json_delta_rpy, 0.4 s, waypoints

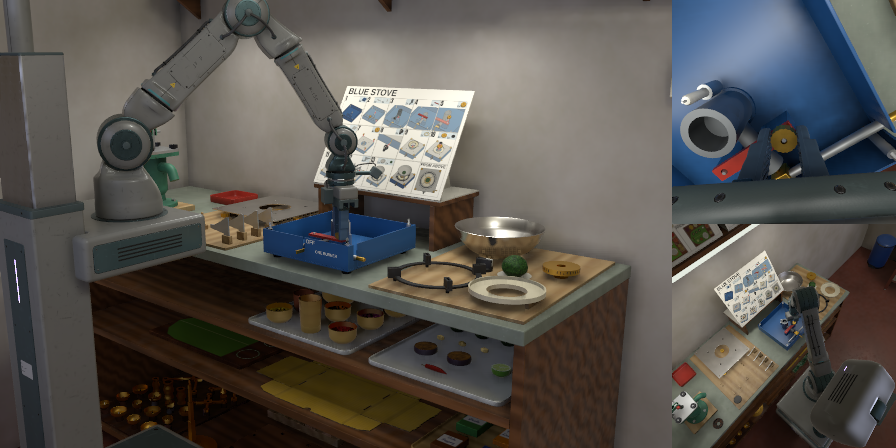R 458 -274 71, 0 1 -100, -49 -87 0, 25. Base. Camera -855 -1404 508, 73 64 -23, 66 -75 0

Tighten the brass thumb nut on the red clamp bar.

{"arm": {"position": {"x": -0.4, "y": 0.0, "z": -0.1}, "rotation": {"roll": 0.0, "pitch": 0.1, "yaw": -17.2}, "grip": 0.00}}
